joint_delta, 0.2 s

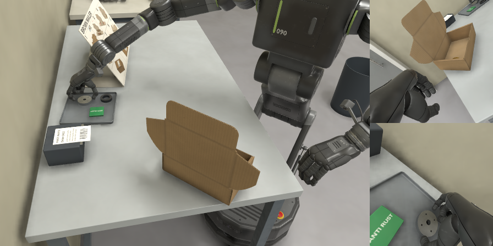R joints 34 67 -47 60 50 -42 47, 461 -663 820, -1 0 -100, 72 -70 0, 41, tips 15 8 118, 15 86 119, 6 43 74, -10 40 66, -21 39 60. L joints 66 71 -82 117 72 -37 6, 424 223 938, 7 -7 -99, -72 69 -11, 21, tips 15 -29 124, 21 -65 125, 4 -65 125, -12 -66 121, -27 -68 109. Torso joints 349. Base. Camera 1062 210 1551, -64 -40 -65, -56 83 4

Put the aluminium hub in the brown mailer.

R493490500485498517500496t500503494i500496494m500500499r500500499l500500500 L500500500500500500500501t500500500i500500500m500499500l500501500 B500500500
